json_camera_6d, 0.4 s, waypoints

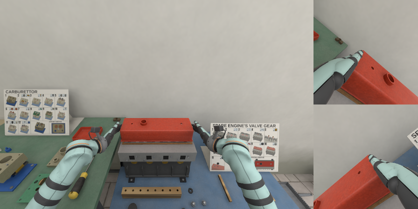R 133 125 547, -92 -4 38, 38 -14 91, 25, tips 47 87 62, 23 121 81, 4 129 85. L -132 127 548, 92 -5 39, 39 15 -91, 25, tips 46 -87 63, 22 -121 81, 4 -129 85. Base. Head 1 27. Camera 1443, 0 -85 -52
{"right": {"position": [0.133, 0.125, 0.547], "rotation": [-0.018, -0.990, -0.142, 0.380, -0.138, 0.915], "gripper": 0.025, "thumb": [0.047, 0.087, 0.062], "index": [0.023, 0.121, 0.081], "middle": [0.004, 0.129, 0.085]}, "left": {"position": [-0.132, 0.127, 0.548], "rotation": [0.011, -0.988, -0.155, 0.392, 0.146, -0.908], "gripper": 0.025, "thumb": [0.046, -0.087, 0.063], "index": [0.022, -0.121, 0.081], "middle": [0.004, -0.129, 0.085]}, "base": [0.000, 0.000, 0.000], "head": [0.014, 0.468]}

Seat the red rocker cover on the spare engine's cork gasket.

{"right": {"position": [0.118, 0.126, 0.549], "rotation": [-0.004, -0.993, -0.115, 0.306, -0.111, 0.946], "gripper": 0.010, "thumb": [0.047, 0.087, 0.062], "index": [0.020, 0.110, 0.090], "middle": [-0.002, 0.100, 0.106]}, "left": {"position": [-0.118, 0.129, 0.550], "rotation": [-0.002, -0.992, -0.128, 0.312, 0.121, -0.942], "gripper": 0.010, "thumb": [0.047, -0.087, 0.063], "index": [0.019, -0.108, 0.093], "middle": [-0.002, -0.100, 0.106]}, "base": [0.000, 0.000, 0.000], "head": [0.015, 0.469]}
